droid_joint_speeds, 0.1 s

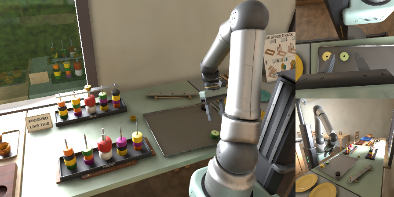R joints 118 20 8 121 -13 69 -12, -112 -282 116, 1 50 -87, 100 0 1, 55. Torso joints 470. Base. Camera 467 358 718, -31 -79 -53, -93 36 1

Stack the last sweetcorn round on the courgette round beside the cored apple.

[0.36, 0.30, -0.08, -0.17, -0.24, -0.18, -0.26, 0.50, 0.000, 0.000, 0.000, 0.00]
